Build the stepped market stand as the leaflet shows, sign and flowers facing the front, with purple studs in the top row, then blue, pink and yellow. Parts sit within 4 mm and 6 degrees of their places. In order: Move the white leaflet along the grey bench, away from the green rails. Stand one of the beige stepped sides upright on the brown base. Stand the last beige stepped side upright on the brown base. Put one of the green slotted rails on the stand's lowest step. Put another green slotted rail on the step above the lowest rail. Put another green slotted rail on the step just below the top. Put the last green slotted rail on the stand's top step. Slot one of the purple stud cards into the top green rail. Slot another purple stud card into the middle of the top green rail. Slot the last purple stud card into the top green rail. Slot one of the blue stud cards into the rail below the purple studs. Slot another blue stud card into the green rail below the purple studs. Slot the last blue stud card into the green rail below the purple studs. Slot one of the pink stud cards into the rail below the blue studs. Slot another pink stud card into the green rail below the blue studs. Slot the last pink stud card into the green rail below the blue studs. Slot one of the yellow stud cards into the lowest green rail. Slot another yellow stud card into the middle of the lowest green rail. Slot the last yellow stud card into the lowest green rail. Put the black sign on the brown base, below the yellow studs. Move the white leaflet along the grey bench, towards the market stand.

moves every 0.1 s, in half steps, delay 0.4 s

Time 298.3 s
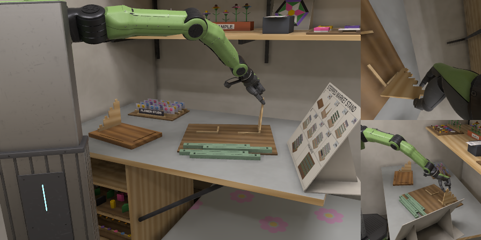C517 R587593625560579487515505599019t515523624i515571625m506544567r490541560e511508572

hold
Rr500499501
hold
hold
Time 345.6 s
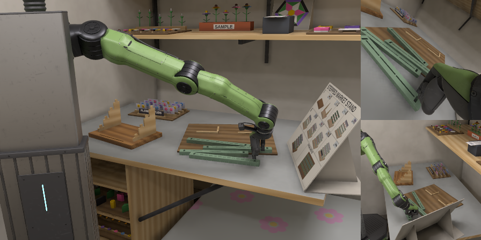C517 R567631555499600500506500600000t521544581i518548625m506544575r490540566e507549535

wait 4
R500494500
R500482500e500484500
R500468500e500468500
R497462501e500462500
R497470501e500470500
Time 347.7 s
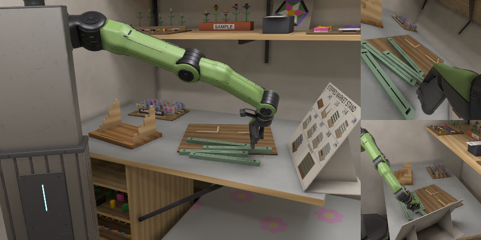C517 R565619561494600500501500600000t521544581i518548625m506544575r490540566e508539537

R439494604513482510500
R448490608524486506500
R461486610534490502500
R470484609542496499500
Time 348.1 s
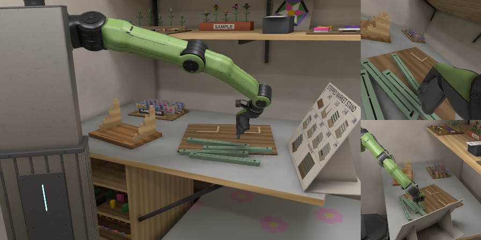C517 R554617582483599501484496599000t521544581i518548625m506544575r490540566e511533544

R475482607548498495500
R473482597544496493500
R467484581537494496500
R468488558528494497500
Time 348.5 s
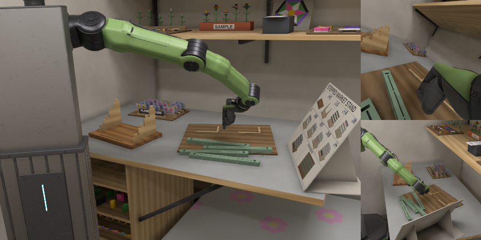C517 R543615607479596518474477594000t521544581i518548625m506544575r490540566e511533549

R474490539518494499500
R486494518
R496498505503500499500
hold
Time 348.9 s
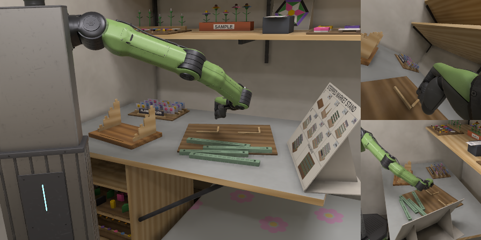C517 R537610628481587545470451582000t521544581i518548625m506544575r490540566e508541552

hold
R500500500
R500510500e500510500
R498526499e500526500
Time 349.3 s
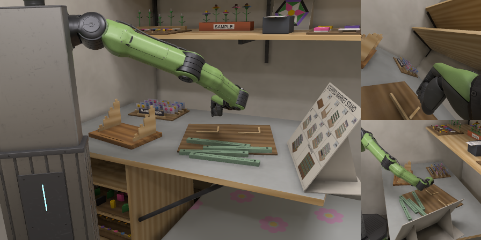C517 R534609631480585550468447578000t521544581i518548625m506544575r490540566e508543553

R500542500e498538499
R502548501e500544500
R500544500e500544500
R500532500e502536501
R500514500e502520501
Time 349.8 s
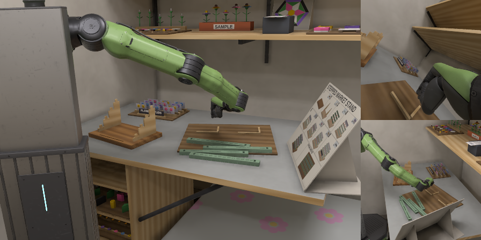C517 R534612631481585550468447578000t521544581i518548625m506544575r490540566e507546553

hold
hold
hold
hold
